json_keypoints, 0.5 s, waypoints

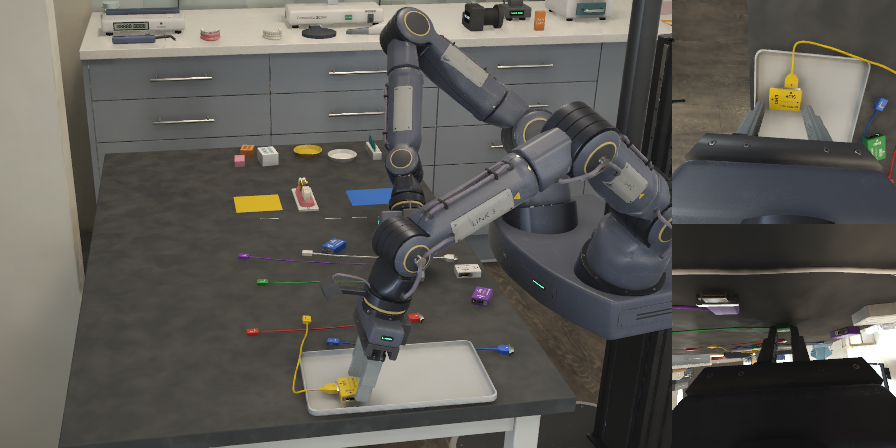R 438 41 838, 21 73 -65, -96 28 0, 17. L 660 347 847, 25 -5 -97, -21 -98 0, 55. Camera 1091 1427 1616, -31 -86 -41, -94 34 1
{"right": {"points": [412.0, -47.2, 915.9, 455.8, 35.5, 838.4, 419.8, 46.1, 838.4]}, "left": {"points": [630.2, 353.0, 962.8, 652.2, 310.3, 846.6, 667.9, 383.9, 846.9]}}

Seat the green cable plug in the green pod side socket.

{"right": {"points": [410.6, -46.7, 915.9, 447.3, 37.9, 838.6, 428.2, 43.8, 838.6]}, "left": {"points": [615.2, 341.1, 1018.3, 615.4, 288.2, 903.7, 661.3, 351.6, 901.3]}}
